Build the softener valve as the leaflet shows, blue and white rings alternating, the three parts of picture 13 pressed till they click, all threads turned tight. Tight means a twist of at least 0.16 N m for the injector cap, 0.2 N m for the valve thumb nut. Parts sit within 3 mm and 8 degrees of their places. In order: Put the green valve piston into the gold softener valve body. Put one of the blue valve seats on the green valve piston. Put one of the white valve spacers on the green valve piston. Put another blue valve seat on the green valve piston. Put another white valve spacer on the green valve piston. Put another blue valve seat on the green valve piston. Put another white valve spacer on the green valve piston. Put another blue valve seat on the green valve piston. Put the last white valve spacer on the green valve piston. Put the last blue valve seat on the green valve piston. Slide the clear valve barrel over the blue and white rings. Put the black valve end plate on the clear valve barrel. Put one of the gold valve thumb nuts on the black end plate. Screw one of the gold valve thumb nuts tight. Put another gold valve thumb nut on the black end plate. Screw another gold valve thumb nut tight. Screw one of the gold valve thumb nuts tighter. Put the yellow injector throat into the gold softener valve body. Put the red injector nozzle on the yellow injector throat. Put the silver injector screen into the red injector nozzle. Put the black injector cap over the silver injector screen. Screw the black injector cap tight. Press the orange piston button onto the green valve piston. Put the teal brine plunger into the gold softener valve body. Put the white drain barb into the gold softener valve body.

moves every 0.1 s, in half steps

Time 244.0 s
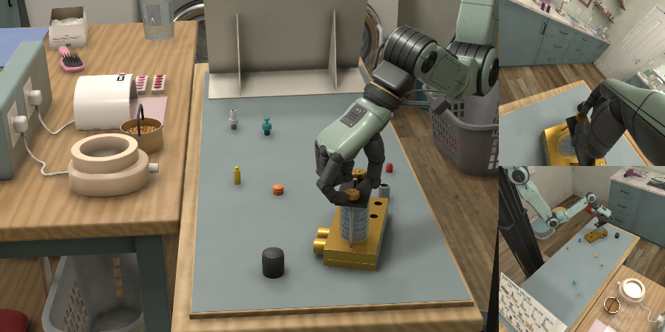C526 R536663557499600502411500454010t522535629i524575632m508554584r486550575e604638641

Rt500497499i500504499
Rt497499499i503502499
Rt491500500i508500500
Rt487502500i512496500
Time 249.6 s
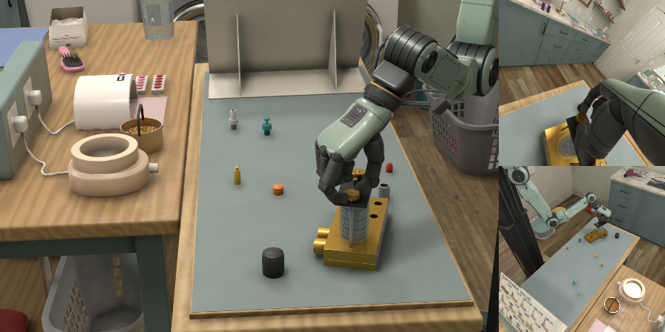C526 R536663557499600502411500454009t520536630i526574632m508554584r486550575e604638641

Rt503499499i498500499
Rt502498499i499503499
Rt501498499i500504499
Rt499499499i503503500
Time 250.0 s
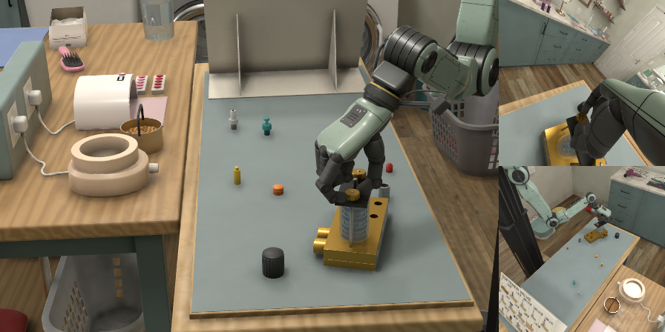C526 R536663557499600502411500454013t523534629i524577631m508554584r486550575e604638641

Rt493500500i508500500
Rt488502500i512497500
Rt487504500i511495500
Rt492504500i506494500
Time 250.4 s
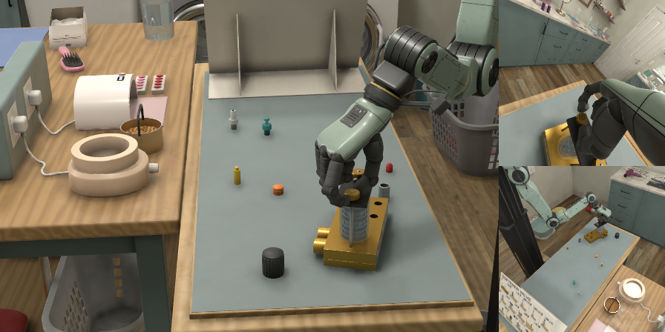C526 R536663557499600502411500454012t513534629i535576631m508554584r486550575e604638641

Rt499506499i500493499
Rt504508499i495491498
Rt506509498i495492497
Rt506506499
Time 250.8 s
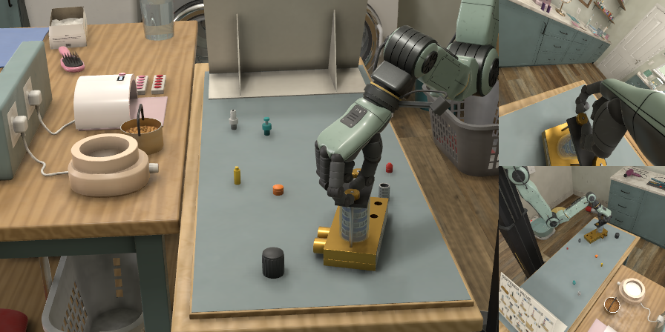C526 R536663557499600502411500454002t510540629i536569631m508554584r486550575e604638641

Rt507505498i495495497
Rt508504498
Rt508504498i494496497
Rt509505497i494495497
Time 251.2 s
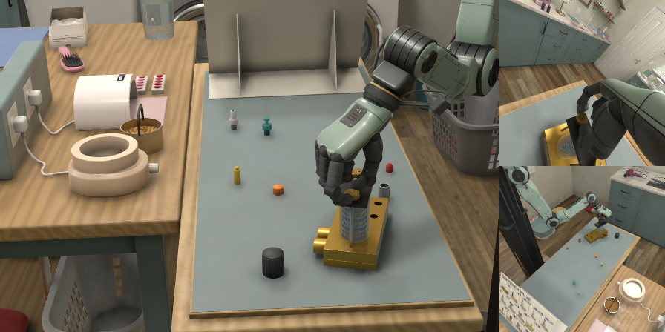C526 R535663557499600502411500454006t514538629i533571631m508554584r486550575e604638641

Rt509506497i494495497
Rt508506497i495494497
Rt507506497i496493497
Rt506507497
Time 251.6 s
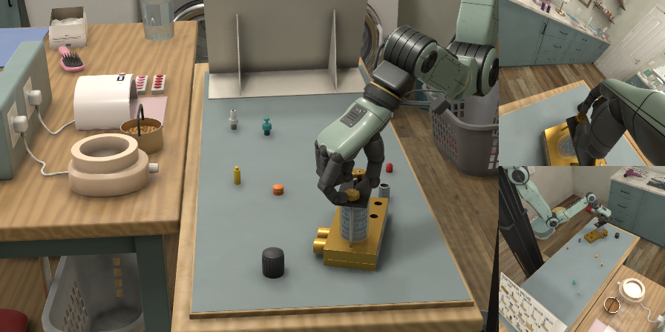C526 R536663557499600502411500454009t520536630i526574632m508554584r486550575e604638641

Rt502499499i499502499
Rt501498499i500505499
Rt499498499i501504499
Rt495499500i505502500
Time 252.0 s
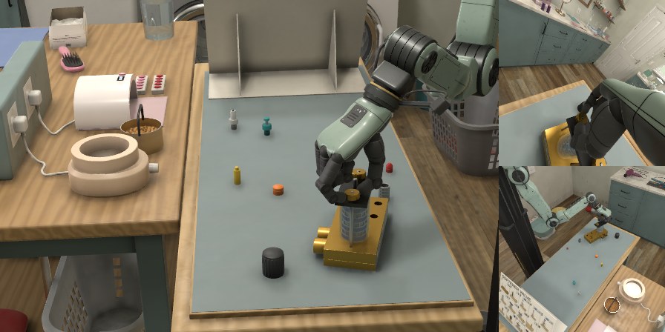C526 R536663557499600502411500454013t523533629i524578631m508554584r486550575e604638641

Rt489501500i510498500
Rt487503500i513495500
Rt490504500i509494500
Rt497505499i503494499
